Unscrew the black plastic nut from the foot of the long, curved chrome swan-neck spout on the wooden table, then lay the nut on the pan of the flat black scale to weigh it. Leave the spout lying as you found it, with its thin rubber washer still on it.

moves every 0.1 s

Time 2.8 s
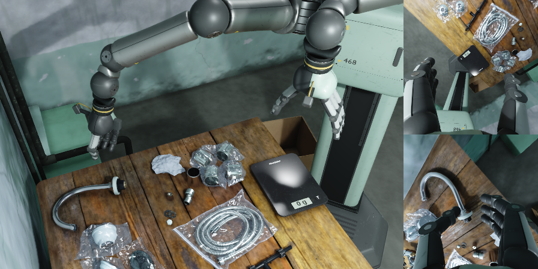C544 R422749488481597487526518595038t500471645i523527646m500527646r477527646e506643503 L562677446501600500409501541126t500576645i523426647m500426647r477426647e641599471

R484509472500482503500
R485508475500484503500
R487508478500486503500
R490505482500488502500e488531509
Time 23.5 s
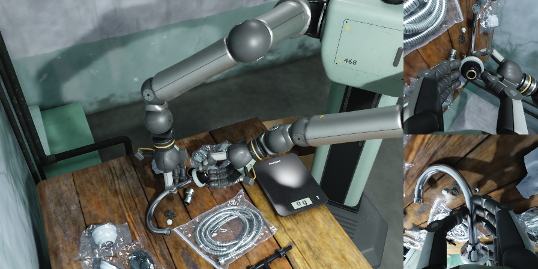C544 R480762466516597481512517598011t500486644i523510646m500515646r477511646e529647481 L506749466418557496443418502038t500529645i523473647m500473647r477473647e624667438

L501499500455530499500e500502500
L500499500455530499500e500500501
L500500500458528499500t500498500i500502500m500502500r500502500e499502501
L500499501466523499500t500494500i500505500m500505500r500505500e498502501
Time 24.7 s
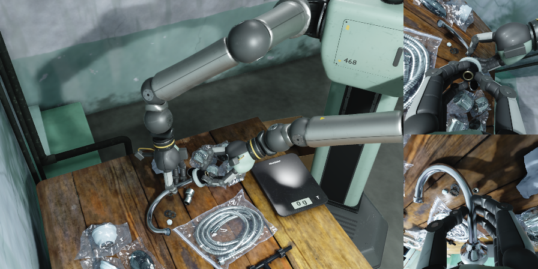C544 R480762466516597481512517598011t500486644i523510646m500515646r477511646e529647481 L505748466418556496454438564022t500515643i523490643m500476647r477491643e625672437

L501498499539474502500t500482492m500522493
L502498499543472502500t500482492m500524493
L502499498544471502500t500481491i500504499m500525492r500502500
L502499498543471502500r500502500
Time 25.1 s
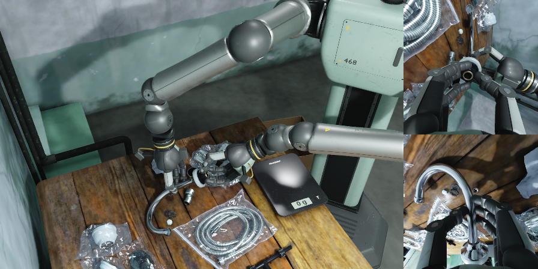C544 R480762466515597481512517598011t500486644i523510646m500515646r477511646e529647481 L505748466418557496444418491022t500515644i523493643m500476647r477495642e631688434

L502499499544470502500i500504499m500525492
L502499499543471502500
L503500499543470502500
L503500499543470502500
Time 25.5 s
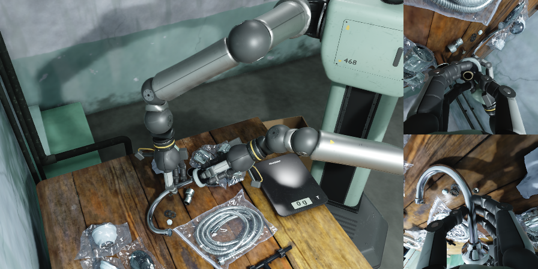C544 R481762466515597481512517598011t500485644i523509646m500514646r477512646e529647481 L505748465418557497466447422022t500515644i523493643m500476647r477496642e636707439

L503500499542470503500t500480491i500504498m500526491
L503500499543470502500
L503500499543470502500
L503501500542470502500e504531527
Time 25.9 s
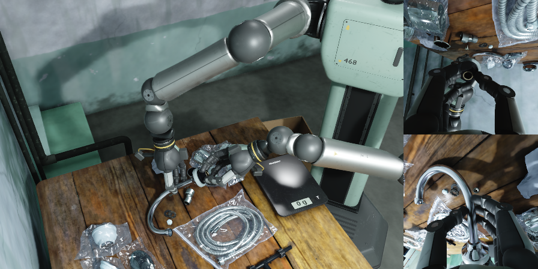C544 R481762465516597481512517598011t500485644i523509646m500514646r477512646e529647481 L505748465418556497504500400022t500515644i523494643m500476647r477496642e639723449

L503501501543469502500
L503500501543469501500i500504498m500527491r500501499
L503500501543470501500
L502501501543470501500e498521537
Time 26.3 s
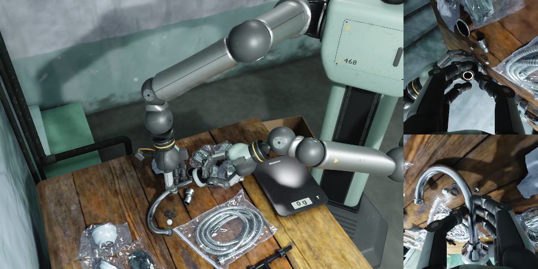C544 R481762466516597481512517598011t500485644i523510646m500514646r477511646e529647481 L506749466417556497546566441022t500515644i523494643m500476647r477497642e640736464

L502501501542470501500e498510521
L502500501542470501500m500523493e499502505
L502500501542470501500e498500501
L502500501543470500500m500525492e497500503
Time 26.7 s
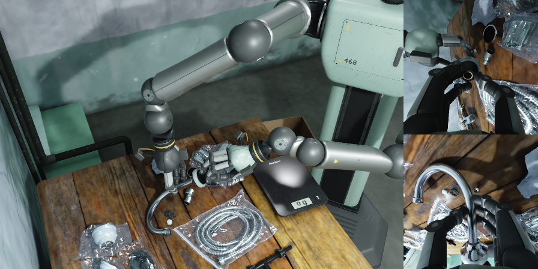C544 R481762465516597481512517598011t500485644i523510646m500514646r477511646e529647481 L506749466417555496554582516022t500515644i523494643m500476647r477497642e640739470

L501499502544470500500m500524493e497499502
L501498502543470501500e497498500
L501498502541472501500e498498498
L501498501533477501500i500503499m500528490e497497497
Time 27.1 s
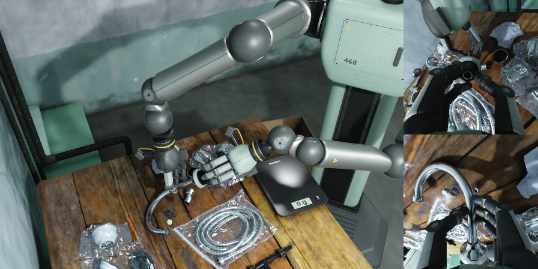C544 R481762466515597481513517598011t500485644i523510646m500514646r477511646e529647481 L506749466417556496531552580022t500515644i523495642m500475647r477497641e639740471

L501498501523485500500e497496496
L501498501512493500500
hold
L502498501500500500500
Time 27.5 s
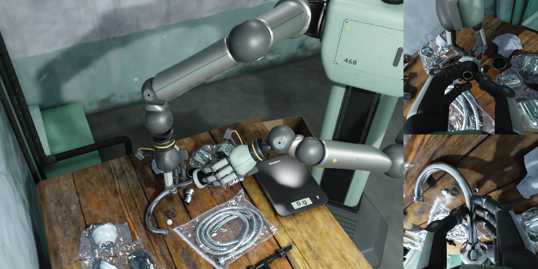C544 R480762466515597481513517598011t500485644i523510646m500514646r477511646e529647481 L506749467417556496522539589022t500515644i523495642m500476647r477497641e639739470

hold
L501498500500500500500t500485493i500501499m500519494
L501497499501500500500t500495498i500501500m500508498
L502496497t500501500i500499500m500500501
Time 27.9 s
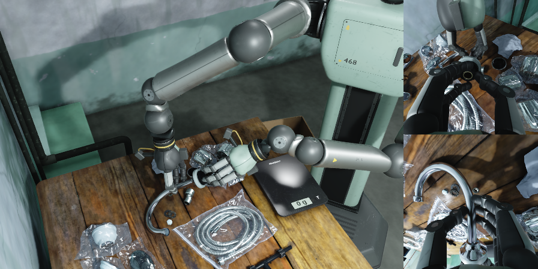C544 R481762466515597481513517598011t500485644i523510646m500514646r477511646e529647481 L506748466417556496522538590023t500516645i523495642m500475648r477497641e639739470

L502497498499501500500m500499500r500499500
L502498499496502500500r500498500
L501498500491506500500t500500499i500498500m500499499
L501497500485510500500t500502499i500496500m500497499r500496500
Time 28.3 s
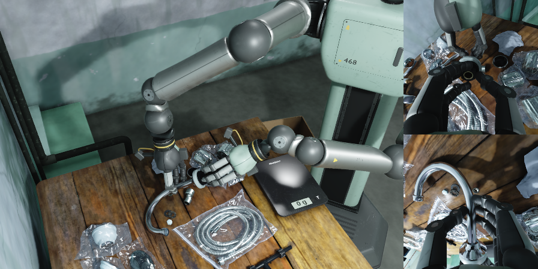C544 R480762466515597481513517598011t500485644i523511646m500514646r477511646e529647481 L506748466417556496527546584027t500518645i523494642m500474647r477495641e639738469

L501497500472519499500t500507499i500487502m500494499r500488502e501483470
L501497500461527499500t500512500i500479504m500492500r500482504
L501497500456530499500t500513500m500495500r500483504
L501498501455531499500t500509500i500490502m500499500r500488503
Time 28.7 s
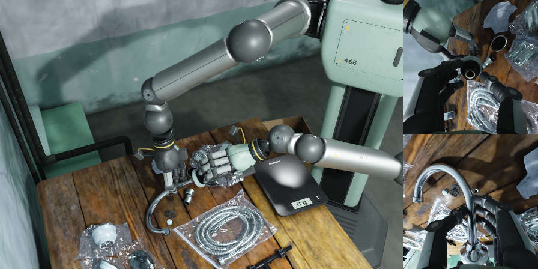C544 R480762466515597481513517598011t500485644i523510646m500514646r477511646e529647481 L506748466417556496552580530045t500529645i523475646m500467647r477478645e640729454

L501498502455531498500t500502501m500502500e495463466
L501498502456530498500m500503500r500497501
L501498501456530498500t500498500m500503499
L501499501457529498500t500498500m500503500
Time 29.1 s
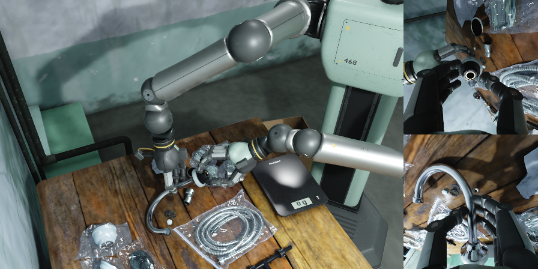C544 R480762466516597481512517598011t500485644i523510646m500514646r477511646e529647481 L506748466418556496551571451042t500530645i523474646m500470647r477474646e638713441

L501498501456530499500m500503499r500499500e491459482
L501498501456530499500m500503500
L501499501456530498500
L501499502456530498500e486457494
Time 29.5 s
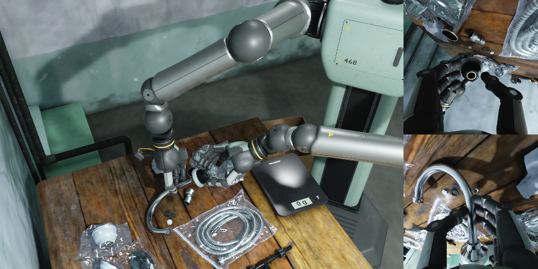C544 R480762466516597481512517598011t500485644i523510646m500514646r477511646e529647481 L506748466417556496516517403038t500529645i523474646m500473646r477473647e634695435

L501499501456530499500
L501499501456530499500
L502499501456529498500
L501499502456529498500e482459510
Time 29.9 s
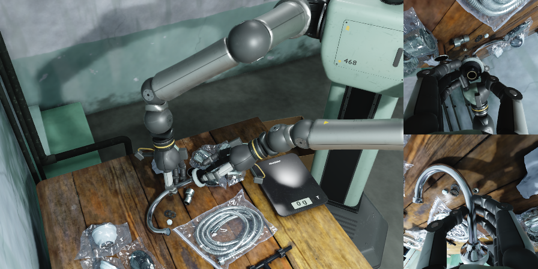C544 R480762466516597481512517598011t500485644i523510646m500514646r477511646e529647481 L506748466418556496472453416038t500529645i523474646m500473647r477473647e628677434

L501499501456529499500e485468510
L501498500455530499500e492481507
L502499500456530498500e496496502
L502499500455530498500e498502500
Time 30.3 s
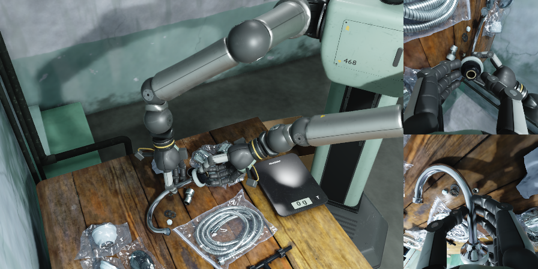C544 R480762466516597481512517598011t500485644i523510646m500514646r477511646e529647481 L506748466418557496445418483038t500529645i523474646m500473647r477473647e624667437

L501499500456529499500e498501501
L500500501456529499500e499503501
L500499501456530499500e498501501
L501499500457529499500t500498500i500501500m500502500r500502500e499502500
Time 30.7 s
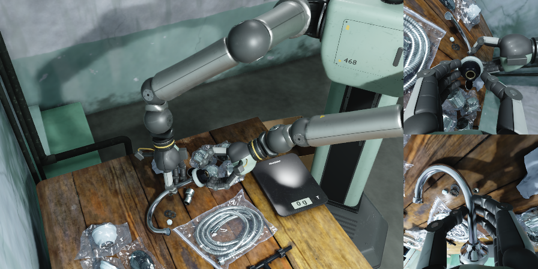C544 R480762466516597481512517598011t500485644i523510646m500514646r477511646e529647481 L506749466417556496450430551038t500529645i523474646m500473647r477473647e624667438

L501499500466522499500t500494500i500504500m500505500r500505500e499501501
L501499500477515499500t500491500i500508500m500508500r500508500e500503500
L500498501489507500500t500489500i500510500m500510500r500510500
L501498502t500488500i500511500m500511500r500511500
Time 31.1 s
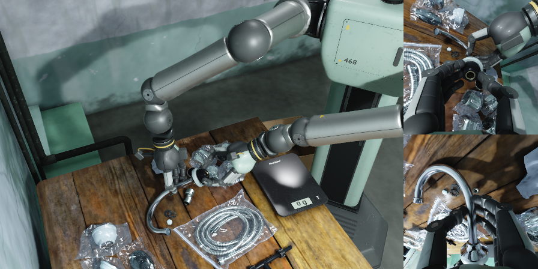C544 R480762466516597481512517598011t500485644i523510646m500514646r477511646e529647481 L506748466417556496466456583024t500521645i523482646m500479647r477482647e623667438

L501498503502499500500t500496499i500500499m500502499r500501500
L500498503505497500500t500488494i500502498m500508496r500503498
L500498502512492501500t500480490i500505497m500514494r500506496
L500498500520487501500t500479489i500508497m500517494r500508496
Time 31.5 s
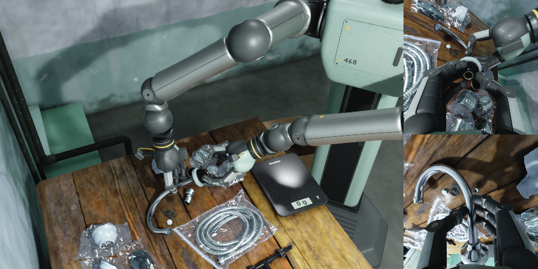C544 R480762466516597481512517598011t500485644i523510646m500514646r477511646e529647481 L505748467417556496461448576023t500517644i523485645m500477647r477486645e624669437

L501498499530480501500t500479490i500509497m500521493r500508497
L502498499539474502500t500482492i500506499m500523493
L502498499543471502500t500482491i500504499m500525492
L502498498544471502500t500481491m500526492r500502500
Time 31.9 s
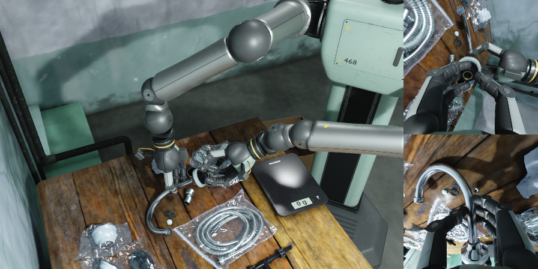C544 R481762466516597481512517598011t500485644i523510646m500514646r477511646e529647481 L505748466418557496443418511022t500515643i523492643m500475647r477494642e630684434

L502499498543471502500i500503499
L502499498544470502500
L502499498543471502500
L503500499544470502500
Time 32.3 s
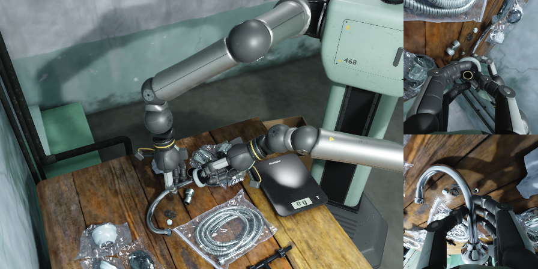C544 R480762466515597481512517598011t500485644i523510646m500514646r477511646e529647481 L505748465418557497458436436022t500515644i523492643m500475647r477495642e635702437

L503500499542470502500
L503500499542470502500
L503501499543470502500
L503501499543470502500
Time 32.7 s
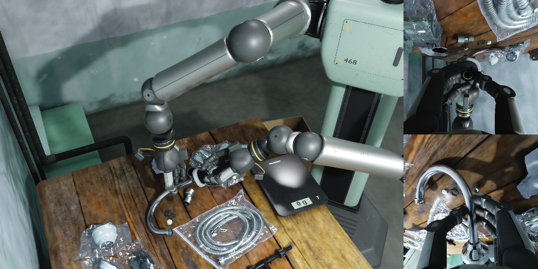C544 R480762466516597481512517598011t500485644i523510646m500514646r477512646e529647481 L505748465418557497493484402022t500515644i523492643m500475647r477495642e639719445

L503501500543470502500
L503501500543470502500i500504499m500527491r500501500e502528528
L503501500542469501500
L503501501543469501500
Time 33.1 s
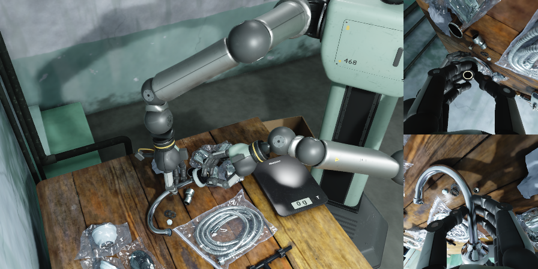C544 R481762465516597481512517598011t500485644i523510646m500514646r477511646e529647481 L506748465417556497539554425022t500515644i523493643m500475647r477495642e640732459

L503501502543469501500
L502501502542470501500e497514529
L502500502542470501500e498504511
L502500501542470500500t500480491m500525492r500501500e498499501
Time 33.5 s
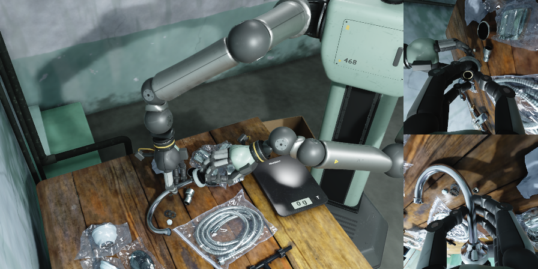C544 R481762466516597481512517598011t500485644i523510646m500514646r477511646e529647481 L506749466417555497556583496022t500515644i523493643m500476647r477496642e640740471

L501499502543470500500e498497498
L501499502542471501500e498497497
Rt500517493i500496498r500484491 L501498502543470501500t500479490i500504498m500526492e497497497
L500497502542471501500e496497497
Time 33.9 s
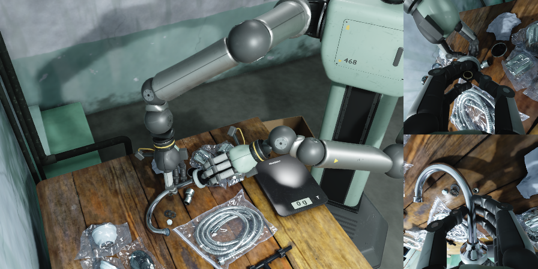C544 R480762466515597481513517598011t500485644i523510646m500514646r477511646e529647481 L506749466417556496538562569022t500515644i523493643m500475647r477497642e640740471

L500497502533478501500m500528491e497497497
L501498501522485500500t500480491i500503499e497497497
L501499501512492500500
hold
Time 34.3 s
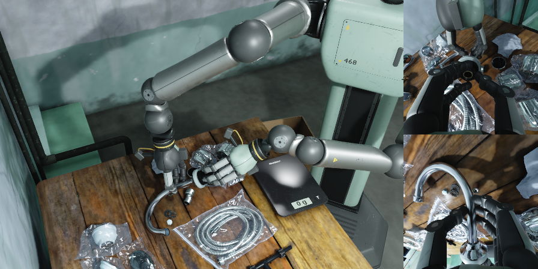C544 R480762466515597481513517598011t500485644i523510646m500514646r477511646e529647481 L506749467417556496522539590021t500515645i523494643m500476648r477497642e639739470

Lt500481491i500502499
hold
L501498500t500486494m500519494
L502497499501500500500t500495498i500501500m500507498
L502496497t500501500i500499500m500500501
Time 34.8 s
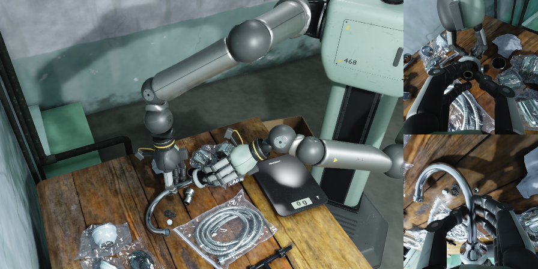C544 R480762466515597481513517598011t500485644i523510646m500514646r477511646e529647481 L506748466417556496522538590023t500516645i523493643m500475648r477497642e639739470

L501497497499500500500m500499500r500499500
L501498499497502500500i500499500r500498500
L502499500492506500500t500500499i500498500m500499499e500494488
L501498500485510500500t500502499i500496500m500497499r500496500
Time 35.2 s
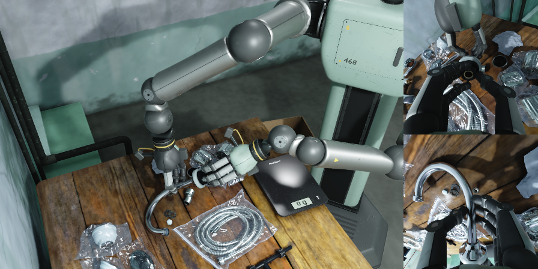C544 R480762466515597481513517598011t500485644i523511646m500514646r477511646e529647481 L506748466417556496528546584027t500518645i523491643m500474648r477495642e639738468

L501498500473518499500t500507499i500489501m500495499r500489502
L501498500461526499500t500511499i500485502m500493499r500483503
L501498500457530499500t500512500i500486503r500483504
L501498501457530498500t500509500m500498500r500488503e497466463
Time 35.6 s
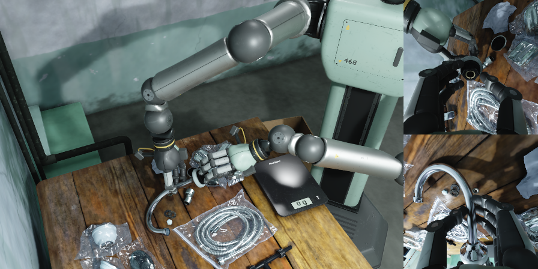C544 R480762466515597481513517598011t500485644i523510646m500514646r477511646e529647481 L506748466417556496550577540041t500527645i523479645m500468647r477481645e640729454

L501498502455530498500t500503500i500495501m500501500r500493501
L501498501455530498500t500499501i500497501m500503500
L501498502456530498500t500498500r500498500
L501498501456531499500m500503500
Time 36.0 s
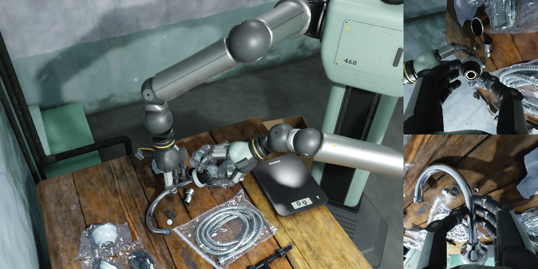C544 R480762466516597481512517598011t500485644i523510646m500514646r477511646e529647481 L506748466417556496551571451042t500530645i523473647m500470647r477474646e638713441

L501499501456531499500m500503500e491458482
L501499501455530498500m500503500
L501498502455530498500
L501499502456530499500
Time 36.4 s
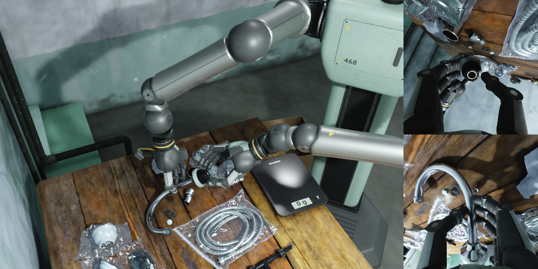C544 R480762466516597481512517598011t500485644i523510646m500514646r477511646e529647481 L506748466417556496516517403039t500529645i523473647m500473647r477474646e634695434

L501499501456530499500e485457498
L501499501456529498500
L501498501455530498500
L502499502456530499500
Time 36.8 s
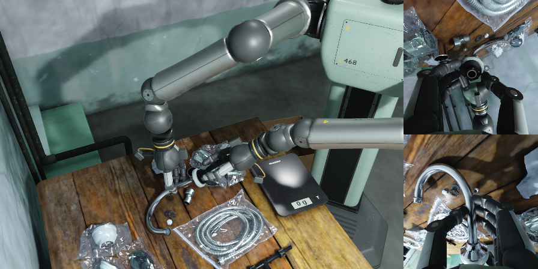C544 R480762466516597481512517598011t500485644i523510646m500514646r477511646e529647481 L506748466417556496472453416039t500529645i523473647m500473647r477474646e628676435

L502499501456530499500
L502499500456529499500e492481507
Ri500497500 L501499500456529498500e499497502
L501500500455530498500e499504500
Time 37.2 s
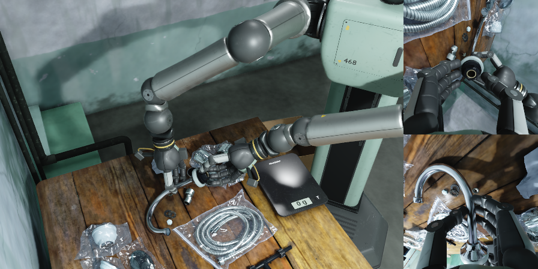C544 R480762466516597481512517598011t500485644i523510646m500514646r477511646e529647481 L506748466418557496445418482039t500529645i523473647m500473647r477474646e624667437

L500499500456529499500e498502501
L501499500456529499500e499503500
L501499501456530499500e499502500
L500499501457529499500t500499500i500502500m500502500r500501500e498502501
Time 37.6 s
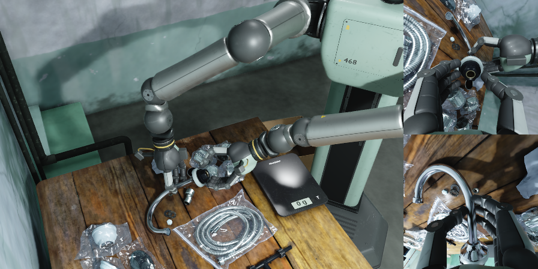C544 R480762466516597481512517598011t500485644i523510646m500514646r477511646e529647481 L506748466417556496453434559038t500529645i523473647m500473647r477474646e624667437

L500499500465523499500t500495500i500506500m500506500r500505500e499502501
L501499500476515499500t500492500i500509500m500509500r500508500e499504500
L501498501489507500500t500489500i500511500m500511500r500510500
L501498503498502500500t500488500i500511500m500511500r500511500
